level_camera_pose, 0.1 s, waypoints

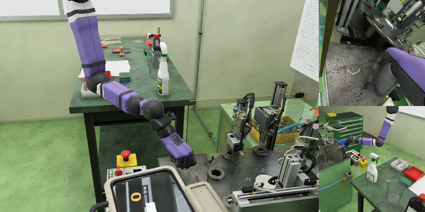R 86 640 761, 3 100 -2, 78 -4 -63, 4, tips 17 31 104, 18 64 104, 6 37 87, -8 31 79, -18 32 71. Base. Camera 668, 0 46 89, 100 -1 0
R522660440503600498578496437004t500500500i500500500m500500500r500500500l500500500 B500500500

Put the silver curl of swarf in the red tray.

R522660444504600498583496444004t500501499m500499499r500501499l500500501
